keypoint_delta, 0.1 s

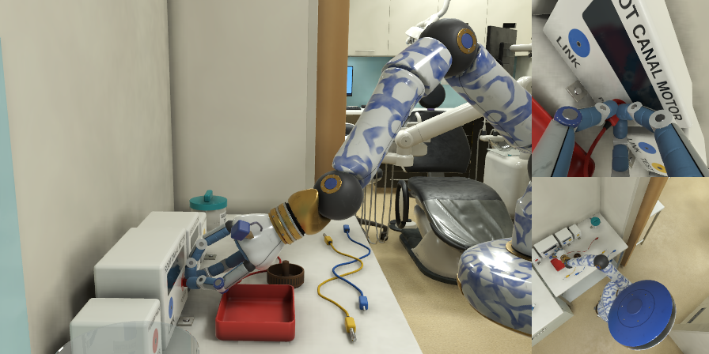R -110 312 761, -86 51 1, -25 -43 87, 4, tips 0 -12 146, 3 1 144, -13 7 145. Base. Camera 1269, 0 20 98, 100 0 0

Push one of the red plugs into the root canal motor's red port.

R496504501498497504500501496t500508496i492496494m511494494 B500500500
